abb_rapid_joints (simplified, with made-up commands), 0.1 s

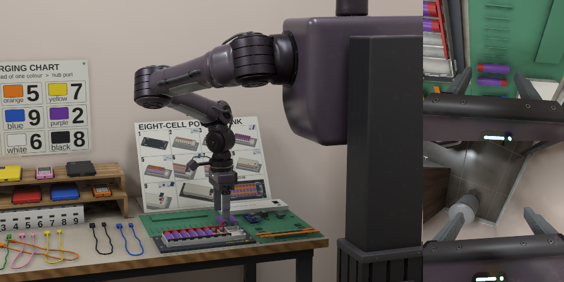R joints 29 5 13 87 -4 -116 54, 559 -332 174, 0 0 -100, 90 44 0, 110. L joints 73 41 -99 91 -70 -13 49, 464 187 42, 0 -1 -100, 100 -1 0, 78. Torso joints 799. Base. Camera -1245 680 576, 95 -26 -18, -26 -96 -1
T_ROB_R: MoveAbsJ [28.8,4.8,13.0,86.9,-4.2,-115.8,54.3], v10, fine, tool0;
T_ROB_R: g_MoveTo 110.0;
T_ROB_L: MoveAbsJ [73.3,40.6,-99.1,91.4,-69.7,-13.1,49.0], v10, fine, tool0;
T_ROB_L: g_MoveTo 77.8;
Set_torso [798.6];
Set_base [0.0,0.0,0.0];

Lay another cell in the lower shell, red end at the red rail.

T_ROB_L: MoveAbsJ [72.9,40.4,-99.3,90.9,-69.2,-13.3,48.6], v20, fine, tool0;
